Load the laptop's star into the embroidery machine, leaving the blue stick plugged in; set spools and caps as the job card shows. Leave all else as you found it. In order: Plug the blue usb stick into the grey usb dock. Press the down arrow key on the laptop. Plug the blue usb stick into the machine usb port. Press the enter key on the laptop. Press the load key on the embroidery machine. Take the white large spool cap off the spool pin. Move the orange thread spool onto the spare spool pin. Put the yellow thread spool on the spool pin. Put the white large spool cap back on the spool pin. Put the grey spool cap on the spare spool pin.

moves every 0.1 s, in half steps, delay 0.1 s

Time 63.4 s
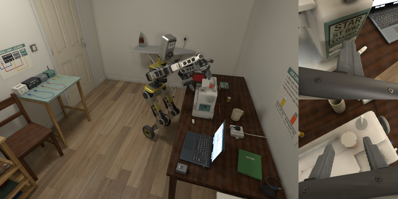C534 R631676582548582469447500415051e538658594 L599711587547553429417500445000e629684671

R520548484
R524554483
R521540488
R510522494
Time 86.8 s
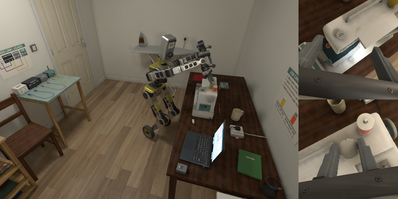C534 R636685579548582470447500415032e541664593 L641668643530577443412500453084e645673725

R500500502
R500502502
R500504500
hold
hold
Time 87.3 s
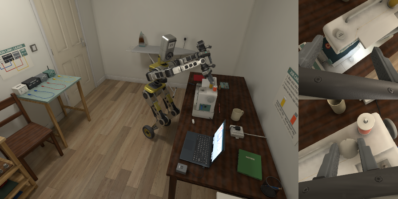C534 R636685579549582470447500415032e541664593 L641668643530577443412500453084e645673725

hold
R500508500
R500516500
R500522500e493500494
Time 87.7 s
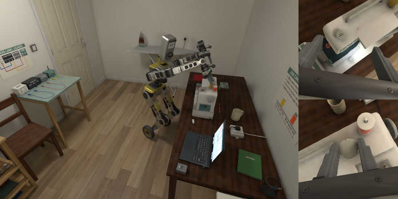C534 R636686579549582469447500415032e541664592 L641668643530577443412500453084e645673725

R500526500e495502495
R500526500
R500524500
R500512500
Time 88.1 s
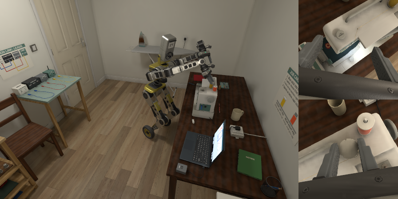C534 R636686579551580469447500415032e540664591 L641668643530577443412500453084e645673725

R500500500
R500498500
hold
hold
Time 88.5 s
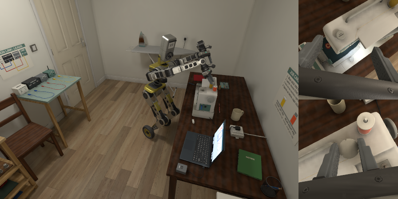C534 R636686579549582470447500415032e541664592 L641668643530577443412500453084e645673725

hold
hold
R500500500500500500515
hold
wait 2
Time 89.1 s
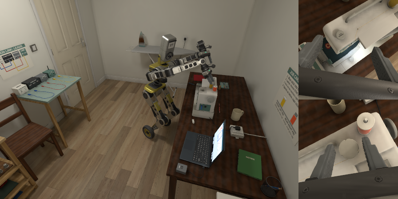C534 R636686579549582470447500415047e541663592 L641668643530577443412500453084e645673725

R498496502
R488472508
R475450519500498500500
R468466540498494498500
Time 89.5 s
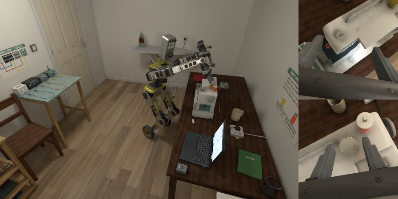C534 R634682580549582470448500415047e540662593 L641668643530577443412500453084e645673725

R469506557499488496500
R475546564499484494500
R483572568499484494500
R487584569499482496500
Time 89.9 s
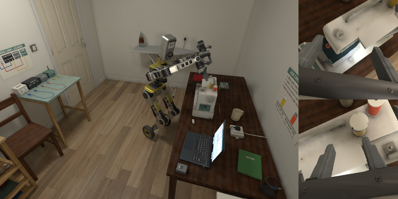C534 R628685592554580473455501411047e533661588 L641668643530577443412500453084e645673725

R487586567499482496500
R485586566499482494500
R485586566499482494500
R483608582502480500497
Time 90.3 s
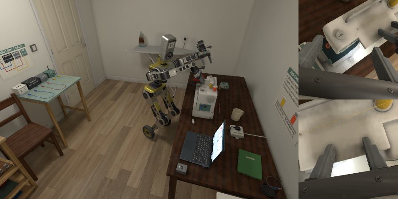C534 R626698603564573477465500406049e529666582 L641668643530577443412500453084e645673725

R476644605506476510500
R504500501501500504500
R504500501503498507503
R504502501503498505500
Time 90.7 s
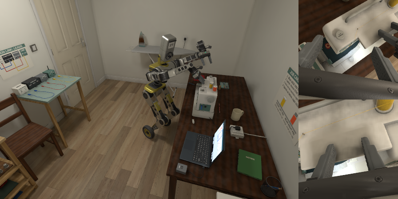C534 R627698603569568474465500406046e527667581 L641668643530577443412500453084e645673725

R498502500 L498496498
hold
R487496503501492504500
R470484516501476504500
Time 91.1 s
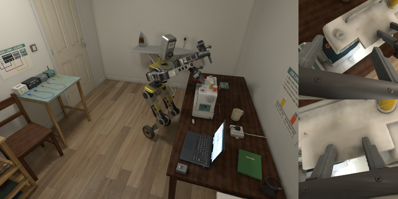C534 R627698604568569476467500406047e527667581 L641668643530577443412500453084e645673725

R451482534501466504500 L498500500
R441496554501464504500
R439522570502472502500
R448546576
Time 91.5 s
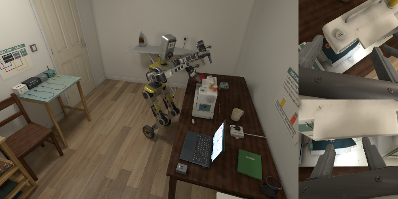C534 R618696611570571491487500401047e520668577 L641668643530577443412500453084e645673725

R462564576e514502503
R480580571e535504510
R498590563
R510596556
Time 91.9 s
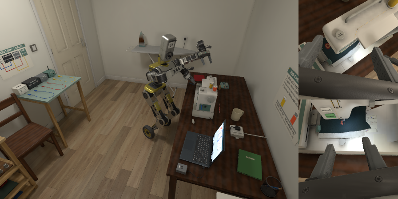C534 R609711628570571495492500400047e521670577 L641668643530577443412500453084e645672725

R521598544
R530600529e560550518
R536590512
R537568492
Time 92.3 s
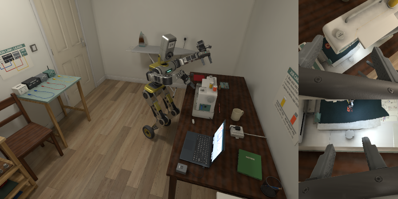C534 R614732637570571495492500400047e534679580 L641668643530577443412500453084e645672725

R526542485
R513518489
hold
hold
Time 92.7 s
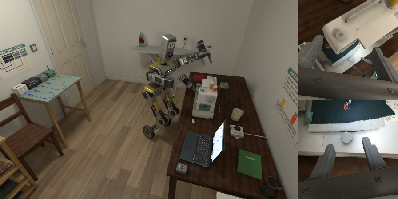C534 R619740635570571495492501400047e538686581 L641668643530577443412500453084e645672725

hold
hold
hold
R502498500
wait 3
R520522501
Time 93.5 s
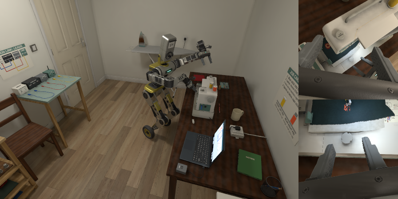C534 R619739635570571495492500400047e538685581 L641668643530577443412500453084e645672725

R539540501
R541546499e527524516
R531536499
R516520500
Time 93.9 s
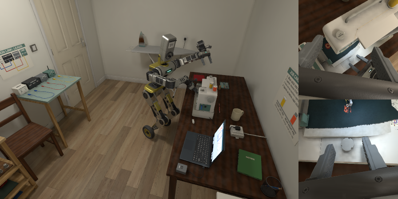C534 R625746635570572495492500400047e542689583 L641668643530577443412500453084e645672725

hold
hold
R500500500500500500460
R500500498500500500460
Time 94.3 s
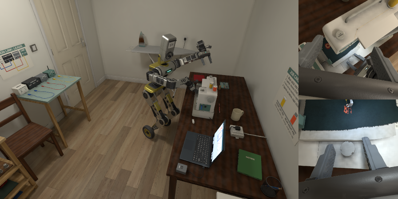C534 R627748635570571495492500400047e543691584 L641668643530577443412500453084e645672725

R500500500500500500464
hold
hold
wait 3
R481476504
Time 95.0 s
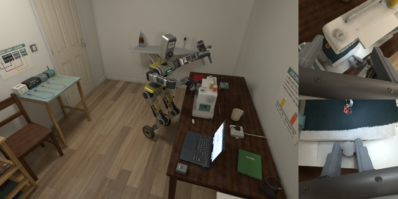C534 R627748634570571495492500400024e543691584 L641668643530577443412500453084e645672725

R464448506
R454424504500502500500
R455414500500506502500e469440491
R465406490500508502500e466432494
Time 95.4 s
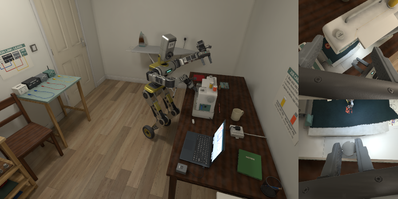C534 R621739635570571495492501400024e539686582 L641668643530577443412500453084e645672725

R476402480500510502500
R482400471500512500500 L500500500
R487402466500514500500
R493402459500514500500
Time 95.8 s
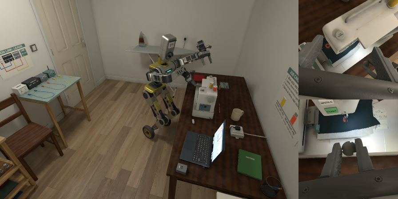C534 R615718632569572490485500401024e532673581 L641668643530577443412500453084e645672725

R500404455500514500500
R508408448500514500500e475460509
R513412441498516500500
R519418435498516500500
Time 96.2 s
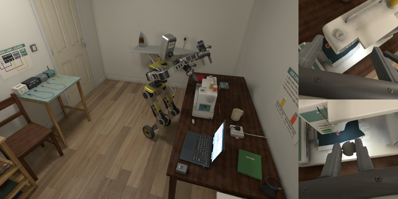C534 R615698622567572483475500403024e526664582 L641668643530577443412500453084e645673725

R524426430500514500500
R530436423500514500500
R535446416500516500500
R539458410500516500500
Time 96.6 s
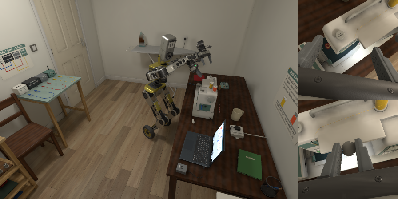C534 R618684610565572476466500406024e524660584 L641668643530577443412500453084e645672725

R542468407498516500500
R542480405498514500500
R544486405498514500500
R546496404500512500500
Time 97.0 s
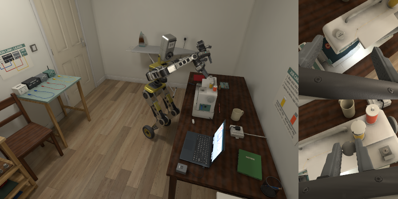C534 R628675588561573468454500411024e529660586 L641668643530577443412500453084e645672725

R549506409498510500500
R546524422
R540536439498502498500
R524540465
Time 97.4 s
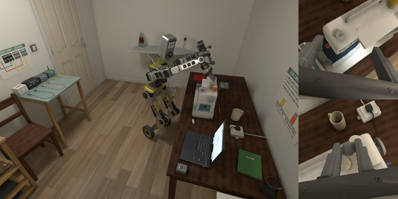C534 R638676569558573464448499414024e539664590 L641668643530577443412500453084e645672725

R509534486
R502518498
hold
hold
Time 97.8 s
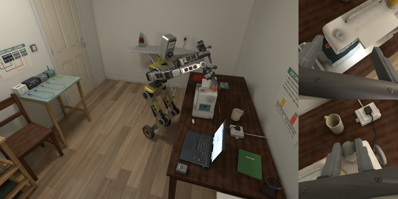C534 R641683564559572464448500415024e541668590 L641668643530577443412500453084e645672725

R500500502
hold
hold
R498502500
R498506502
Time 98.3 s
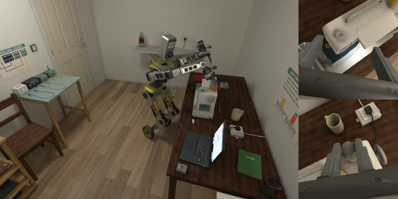C534 R641683565559572464448500415024e541668590 L641668643530577443412500453084e645672725

R499506504
hold
R499502504
R497502503
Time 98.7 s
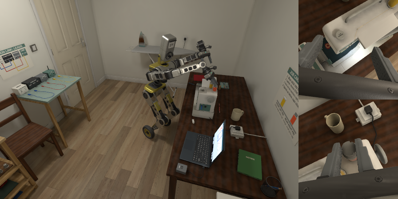C534 R640684565559572464448500415024e540668589 L641668643530577443412500453084e645672725

R496502501
R496502499
R498500498
R501500496
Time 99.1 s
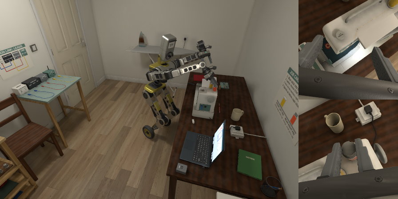C534 R640684565559572464448500415024e539668588 L641668643530577443412500453084e645673725

R502500498
R502500500
hold
R500500502
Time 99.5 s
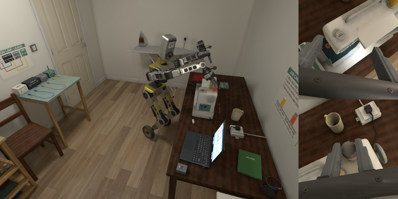C534 R640684565559572464448500415024e540668589 L641668643530577443412500453084e645672725

hold
R498502500
hold
hold
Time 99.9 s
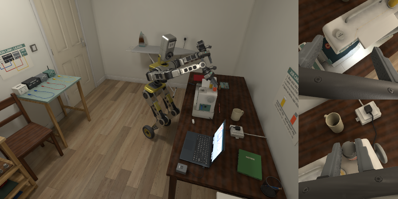C534 R640684565559572464448500415024e539668588 L641668643530577443412500453084e645672725

R500502500
hold
hold
hold
R498506500
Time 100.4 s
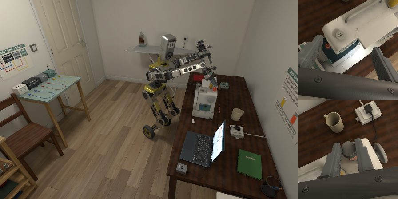C534 R640685565559572464448500415024e539668588 L641668643530577443412500453084e645672725

R498512500
R496518501
R494522501
R494524501
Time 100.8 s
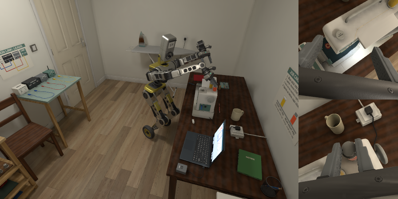C534 R640685565561570463448500414024e538668587 L641668643530577443412500453084e645672725

R494520501
R494508501
R494496501
R494494501
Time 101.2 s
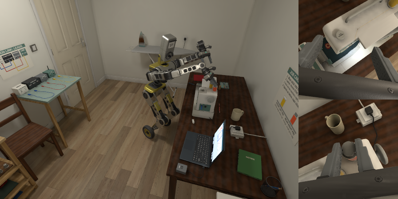C534 R640685565561571463448500414024e538669587 L641668643530577443412500453084e645673725

hold
hold
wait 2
R494496501500502502515
hold
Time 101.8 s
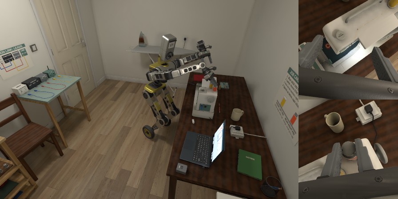C534 R640685565560572464448500414024e539668588 L641668643530577443412500453084e645672725

hold
hold
R501498504500498500500 L502500502
R487474511 L502500502
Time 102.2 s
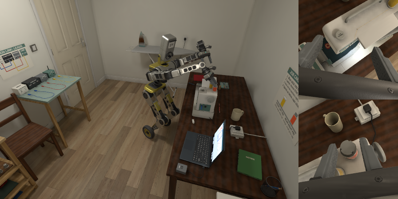C534 R639684565559572463448499415039e539668588 L641668643530577443412500453084e645672725

R469450518500500500511
R443442516 L498500498
R424450509500500500527
R408466498
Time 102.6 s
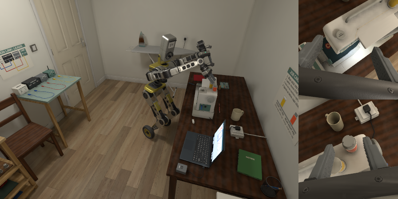C534 R633676568559572464448499415050e534664587 L641668643530577443412500453084e645673725

R402482490502500500514e410490463
R398490487
R400492488
R416494489
